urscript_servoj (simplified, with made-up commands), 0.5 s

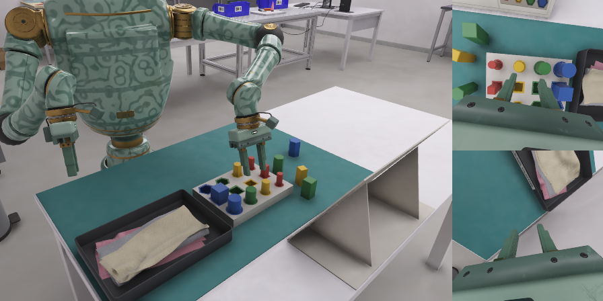R joints 40 17 -30 116 135 157 61, 496 -159 906, 34 0 -94, 94 0 34, 39. L joints 93 51 -104 95 88 -75 86, 569 307 856, 30 7 -95, 22 -98 0, 45. Torso joints 297. Base. Camera 1296 -50 1367, -82 30 -49, 34 94 1
right: servoj([0.7057, 0.3002, -0.5287, 2.0307, 2.3646, 2.7397, 1.0697])
right: rq_move(164)
left: servoj([1.6167, 0.8872, -1.8074, 1.6528, 1.5329, -1.3012, 1.4926])
left: rq_move(152)
set_torso([0.297])
set_base([0.000, 0.000, 0.0000])

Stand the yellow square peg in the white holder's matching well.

right: servoj([0.7086, 0.3020, -0.5312, 2.0315, 2.3640, 2.7432, 1.0700])
left: servoj([1.6006, 1.0729, -1.7871, 1.5419, 1.6632, -1.1863, 0.9791])
set_base([0.000, 0.000, 0.0001])
